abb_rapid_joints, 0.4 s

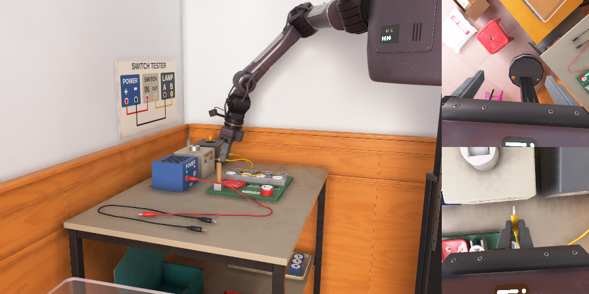R joints 64 97 -111 85 -30 -1 121, 297 -652 64, 20 -17 -96, -65 -76 0, 11. L joints 155 22 -140 91 -77 57 138, 488 201 522, 0 0 -100, 0 -100 0, 110. Torso joints 841. Base. Camera 814 724 413, -34 -92 -21, -94 34 0
T_ROB_R: MoveAbsJ [64.2,97.0,-111.0,84.8,-30.4,-1.2,121.5], vmax, fine, tool0;
T_ROB_R: g_MoveTo 10.9;
T_ROB_L: MoveAbsJ [155.0,22.3,-140.0,91.2,-77.4,56.7,137.9], vmax, fine, tool0;
T_ROB_L: g_MoveTo 110.0;
Set_torso [840.6];
Set_base [0.0,0.0,0.0];

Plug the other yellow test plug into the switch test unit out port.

T_ROB_R: MoveAbsJ [62.9,94.9,-112.5,82.9,-27.6,-0.8,122.5], vmax, fine, tool0;
T_ROB_R: g_MoveTo 0.0;
T_ROB_L: MoveAbsJ [155.0,22.3,-140.0,91.1,-77.4,56.8,137.9], vmax, fine, tool0;
Set_base [-0.1,0.1,0.0];
